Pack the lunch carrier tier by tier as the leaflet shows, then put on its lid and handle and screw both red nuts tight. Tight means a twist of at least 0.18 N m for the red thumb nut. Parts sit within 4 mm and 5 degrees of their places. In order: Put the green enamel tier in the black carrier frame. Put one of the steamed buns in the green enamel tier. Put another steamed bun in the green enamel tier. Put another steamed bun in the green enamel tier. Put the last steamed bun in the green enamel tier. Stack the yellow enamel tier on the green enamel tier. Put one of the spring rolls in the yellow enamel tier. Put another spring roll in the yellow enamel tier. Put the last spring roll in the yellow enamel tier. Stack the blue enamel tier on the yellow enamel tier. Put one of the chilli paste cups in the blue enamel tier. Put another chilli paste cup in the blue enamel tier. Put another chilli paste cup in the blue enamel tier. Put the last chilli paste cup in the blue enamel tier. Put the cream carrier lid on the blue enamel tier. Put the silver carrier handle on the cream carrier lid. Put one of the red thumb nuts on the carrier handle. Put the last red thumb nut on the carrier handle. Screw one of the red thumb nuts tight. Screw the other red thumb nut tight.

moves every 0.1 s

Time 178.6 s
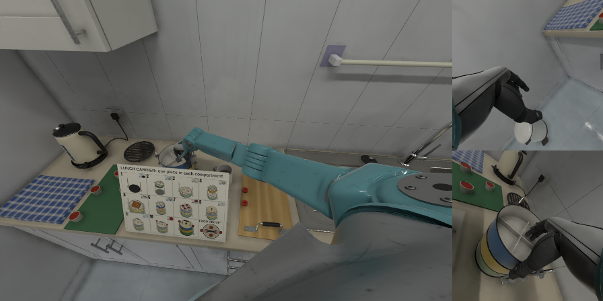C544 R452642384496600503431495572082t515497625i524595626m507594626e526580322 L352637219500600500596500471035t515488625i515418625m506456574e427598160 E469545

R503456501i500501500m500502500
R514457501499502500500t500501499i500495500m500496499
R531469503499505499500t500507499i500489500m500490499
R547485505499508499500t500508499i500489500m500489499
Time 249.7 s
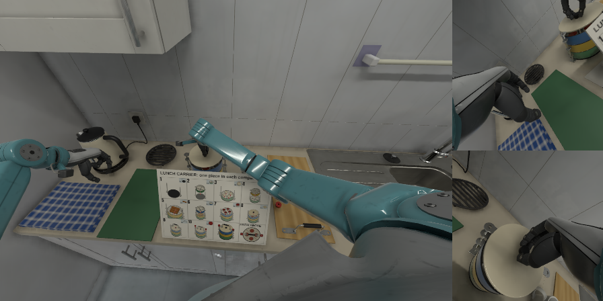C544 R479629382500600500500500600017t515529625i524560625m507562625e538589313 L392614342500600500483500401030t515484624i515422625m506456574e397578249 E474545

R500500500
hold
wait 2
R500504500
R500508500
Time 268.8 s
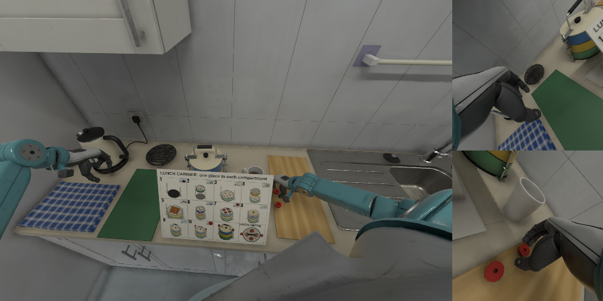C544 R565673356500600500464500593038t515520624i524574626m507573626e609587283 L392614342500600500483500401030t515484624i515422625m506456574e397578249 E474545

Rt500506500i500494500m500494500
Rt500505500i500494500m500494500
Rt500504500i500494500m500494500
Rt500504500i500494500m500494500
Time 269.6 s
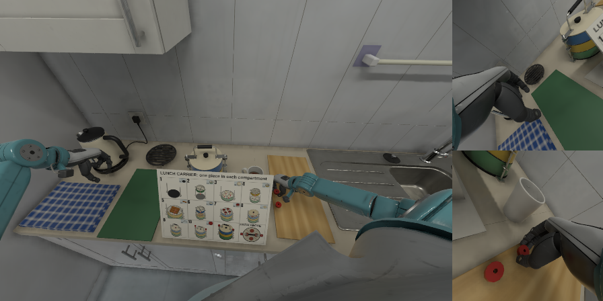C544 R565673356500600500464500593022t515526625i524562626m507563626e609587283 L392614342500600500483500401030t515484624i515422625m506456574e397578249 E474545

Rt501506499i499500499
Rt501505499
hold
Ri500498499
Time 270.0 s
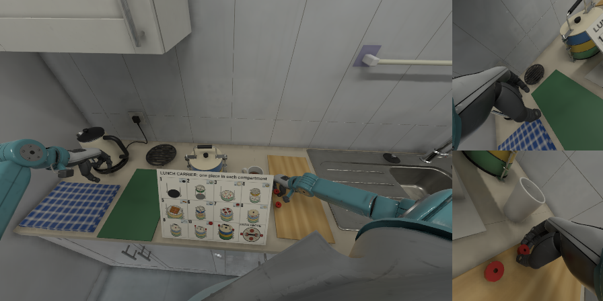C544 R565673356500600500464500593021t516527625i524564626m507564625e609587283 L392614342500600500483500401030t515484624i515422625m506456574e397578249 E474545

hold
hold
R502489501
R503475503
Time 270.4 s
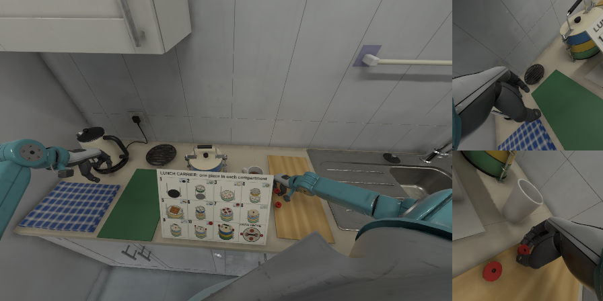C544 R566670357500600500464500593021t516527625i524563625m507564625e609586283 L392614342500600500483500401030t515484624i515422625m506456574e397578249 E474545

R504461508t500505499
R503454513
R499451520t500506499
R496451526
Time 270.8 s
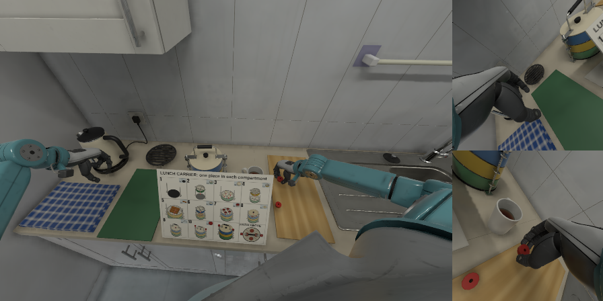C544 R566651363500600500464500593021t516527625i524563625m507564625e616575287 L392614342500600500483500401030t515484624i515422625m506456574e397578249 E474545

R491451528
R486453527
R477456523
R468460520500499500500
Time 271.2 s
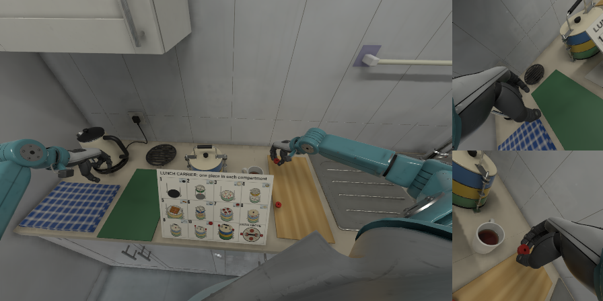C544 R559632374500600500464500593021t516527625i524564625m507564625e614569295 L392614342500600500483500401030t515484624i515422625m506456574e397578249 E474545

R460466515
R454471511
R450474508500499500500
R449475507
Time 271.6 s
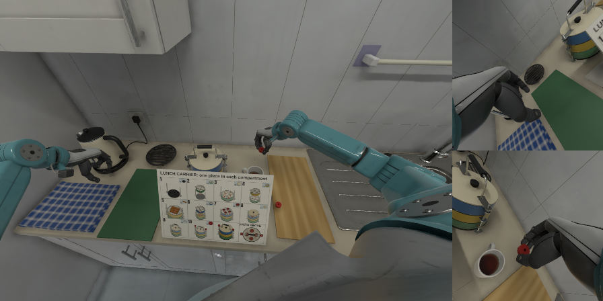C544 R540620378500600499463500593021t516527625i524564625m507564625e603576304 L392614342500600500483500401030t515484624i515422625m506456574e397578249 E474545

R449475507501499500500
R450476507501499500500
R449479506500499500500
R447481505500499501500
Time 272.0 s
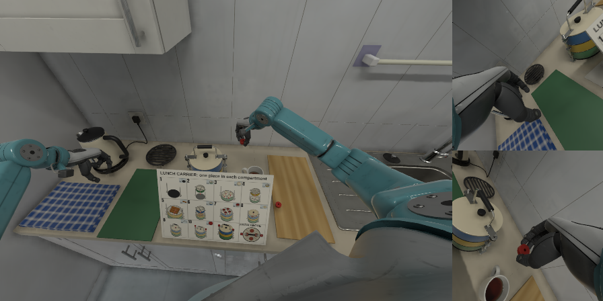C544 R519611381500600500462500592021t516527625i524564625m507564625e586580314 L392614342500600500483500401030t515484624i515422625m506456574e397578249 E474545

R445486504500499501500
R445490502
R444495500
R444498499
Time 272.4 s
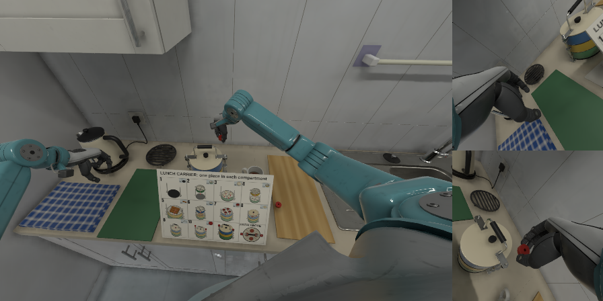C544 R495607382499600499461500592021t516527625i524564625m507564625e566580321 L392614342500600500483500401030t515484624i515422625m506456574e397578249 E474545

R443500499
R444501499
R444501498
R445501498e452485501
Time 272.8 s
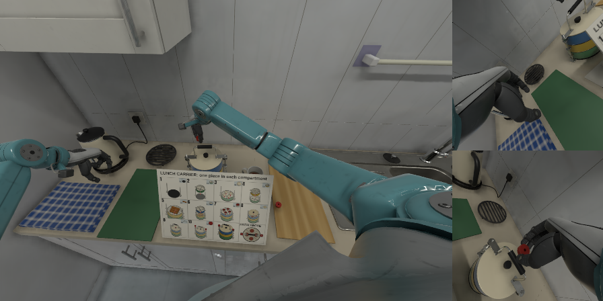C544 R472608382500600499461501592021t516527625i524564625m507564625e545578323 L392614342500600500483500401030t515484624i515422625m506456574e397578249 E474545

R450505499
R459510499
R474518499
R487524500
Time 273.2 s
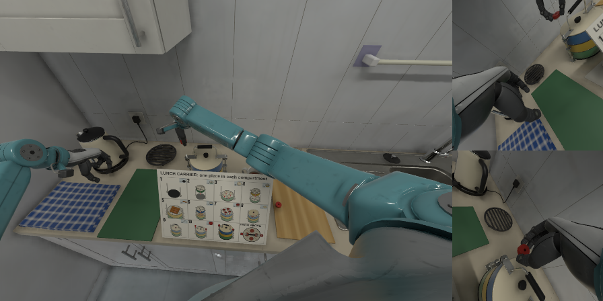C544 R457613382500600500461500592021t516527625i524564625m507564625e530573321 L392614342500600500483500401030t515484624i515422625m506456574e397578249 E474545

R496530501
R500530500
R500527500
R501523500
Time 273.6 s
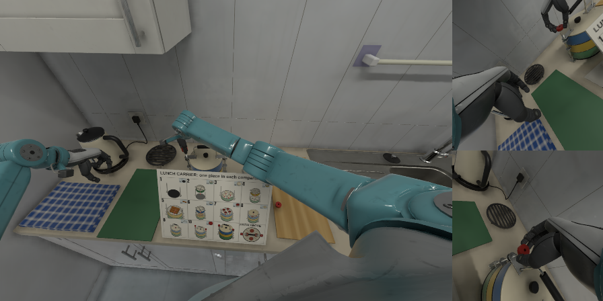C544 R457625382499600500461500592021t516527625i524564625m507564625e527576319 L392614342500600500483500401030t515484624i515422625m506456574e397578249 E474545

R500514500
hold
hold
hold
R501502500
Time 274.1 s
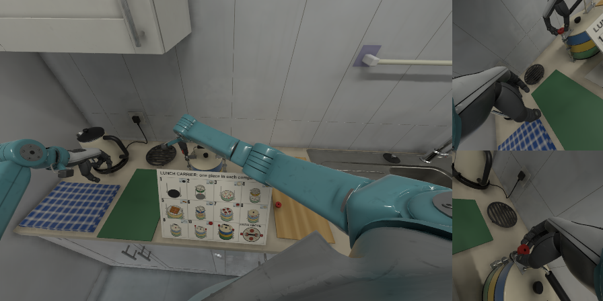C544 R457627382499600500461500592021t516527625i524564625m507564625e527577318 L392614342500600500483500401030t515484624i515422625m506456574e397578249 E474545

R501504499
hold
R500501500
R500502500
